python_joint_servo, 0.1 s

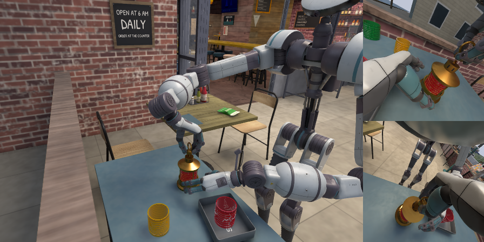R joints 81 27 -79 69 108 -105 -117, 673 -114 196, -1 2 -100, -95 32 1, 18, tips 21 38 153, 33 75 155, 9 77 154. L joints 27 25 -38 97 37 -32 60, 667 -52 64, 8 -83 -55, -100 -10 1, 112, tips 21 8 153, 34 -124 155, 9 -124 154. Torso joints 560. Camera 1137 555 694, -49 -77 -41, -85 53 2
right.servo_j([1.421, 0.472, -1.374, 1.205, 1.886, -1.835, -2.047])
right.gripper.move(0.018)
right.move_thumb(0.021, 0.038, 0.153)
right.move_index(0.033, 0.075, 0.155)
right.move_middle(0.009, 0.077, 0.154)
left.servo_j([0.463, 0.429, -0.672, 1.695, 0.653, -0.566, 1.054])
left.gripper.move(0.112)
left.move_thumb(0.021, 0.008, 0.153)
left.move_index(0.034, -0.124, 0.155)
left.move_middle(0.009, -0.124, 0.154)
torso.move(0.560)

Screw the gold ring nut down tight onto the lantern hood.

right.servo_j([1.421, 0.473, -1.374, 1.207, 1.886, -1.835, -2.045])
right.gripper.move(0.003)
right.move_thumb(0.022, 0.050, 0.150)
right.move_index(0.032, 0.068, 0.152)
right.move_middle(0.009, 0.071, 0.152)
left.servo_j([0.460, 0.358, -0.682, 1.635, 0.598, -0.546, 1.048])
